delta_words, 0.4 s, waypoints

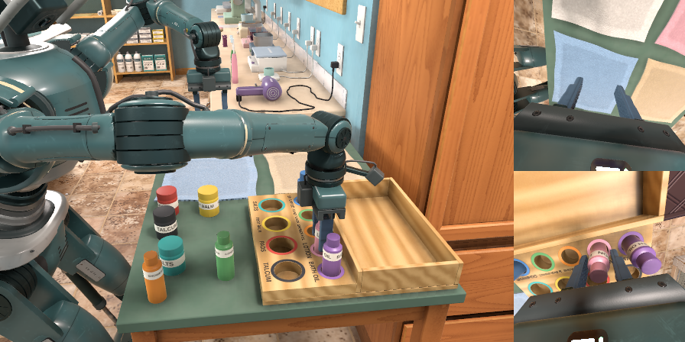R 110 459 633, 0 100 0, 10 0 -99, 40. L -130 368 1074, 0 100 0, 100 0 10, 58. Base. Camera 522, -1 45 89, 100 2 0

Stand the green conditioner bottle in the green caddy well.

R up 11 open 1 L right 0 B500500500
